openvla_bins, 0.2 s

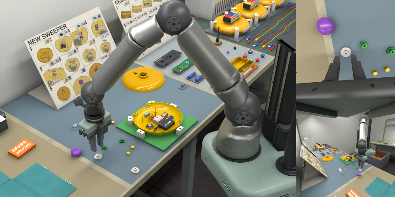R -178 163 1599, 0 82 58, 64 -44 63, 23. Base. Camera 1112, 0 -82 -58

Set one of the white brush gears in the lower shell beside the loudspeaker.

129 137 134 128 128 128 53 128 128 128
